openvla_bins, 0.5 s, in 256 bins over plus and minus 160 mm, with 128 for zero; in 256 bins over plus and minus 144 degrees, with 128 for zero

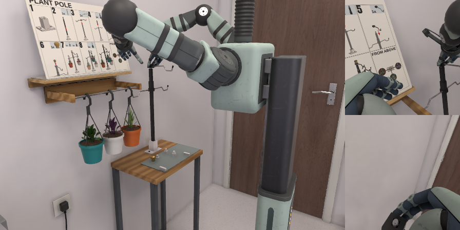R -120 -278 1410, -49 68 55, 59 -20 78, 21, tips 13 22 104, 20 56 105, 5 56 105, -8 36 46. L -161 -240 1071, 40 54 74, 64 42 -65, 81, tips 13 10 103, 18 -89 104, 3 -89 105, -11 -90 102. Base. Camera 1333, -1 -97 -26

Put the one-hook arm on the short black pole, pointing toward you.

128 134 129 128 128 128 21 127 128 128 128 128 128 128 128 128 128 128 128 128 128 128 128 128 128 255 128 128 128 128 128 128 128 128 128 128 128 128 128 128 128
